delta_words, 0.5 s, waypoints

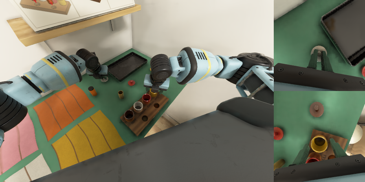R 97 422 305, 6 98 21, 97 0 -25, 64. L -224 448 435, 1 94 35, 100 0 -1, 13. Base. Head -19 54. Camera 480, 0 81 58, 100 0 0

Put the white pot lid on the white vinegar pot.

R right 10 up 30 away 50 tipaway 0 close 8 L right 50 up 30 near 50 tipaway 0 close 4 B500500500
